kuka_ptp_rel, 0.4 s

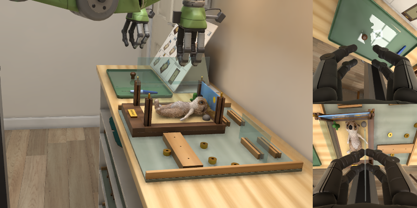R joints -21 -23 87 48 123 145 -124, 455 -48 217, 1 1 -100, -3 -100 -1, 0, tips 18 -5 146, 18 7 146, -18 7 146, -18 -6 146. L joints 40 -8 71 40 126 138 -153, 404 476 156, -8 -4 -100, 50 -87 0, 32, tips 19 24 147, 18 -24 146, -18 -24 147, -18 24 147. Torso joints 847. Base. Camera 108 -1015 455, 25 91 -34, 97 -24 7

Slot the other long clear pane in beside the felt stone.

R: PTP_REL {A1 -0.29, A2 -1.31, A3 0.23, A4 0.64, A5 0.16, A6 -0.36, A7 -0.60}
L: PTP_REL {A1 0.10, A2 -0.23, A3 0.18, A4 0.12, A5 0.00, A6 0.05, A7 -0.13}
